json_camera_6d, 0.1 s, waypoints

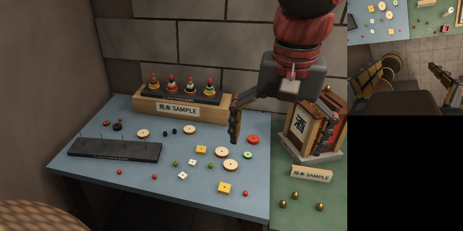R 192 57 488, 5 81 58, 93 17 -32, 132. Base. Camera 685, -5 -81 -58
{"arm": {"position": [0.192, 0.057, 0.488], "rotation": [0.361, -0.555, 0.749, 0.931, 0.172, -0.322], "gripper": 0.132}, "base": [0.000, 0.000, 0.000]}

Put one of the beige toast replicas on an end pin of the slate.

{"arm": {"position": [0.192, 0.058, 0.488], "rotation": [0.361, -0.556, 0.749, 0.931, 0.171, -0.322], "gripper": 0.132}, "base": [0.032, 0.000, 0.000]}
